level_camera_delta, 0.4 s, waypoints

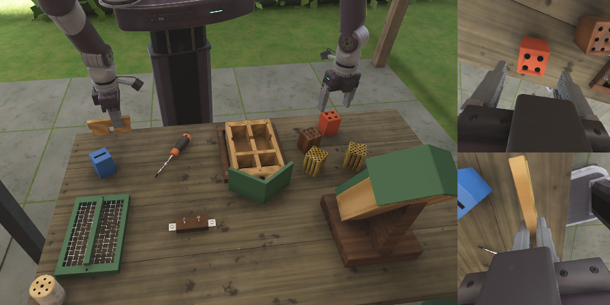R -341 665 785, 0 100 -1, -23 1 97, 12. L 339 649 851, 0 100 1, -96 0 -27, 78. Base. Camera 763, 0 71 70, 100 0 0

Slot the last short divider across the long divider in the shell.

R566467495500501500495 L500500500500500500500 B500500500
